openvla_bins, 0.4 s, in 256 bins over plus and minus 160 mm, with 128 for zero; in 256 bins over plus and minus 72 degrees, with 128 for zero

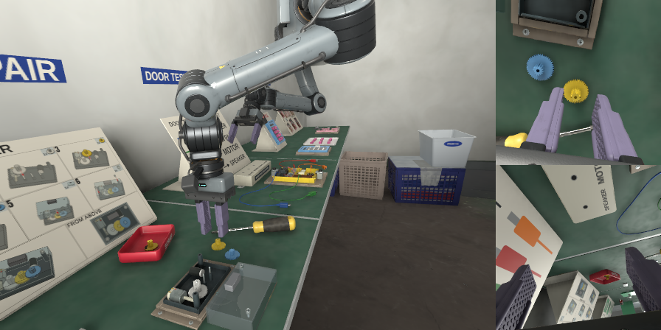R -23 -96 1001, -27 92 -30, 84 7 -53, 94. L -73 138 573, 7 97 25, -92 -3 40, 32. Base. Camera 320, -7 -96 -25

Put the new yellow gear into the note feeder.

128 128 128 128 128 128 255 130 137 132 128 128 128 86 128 128 128
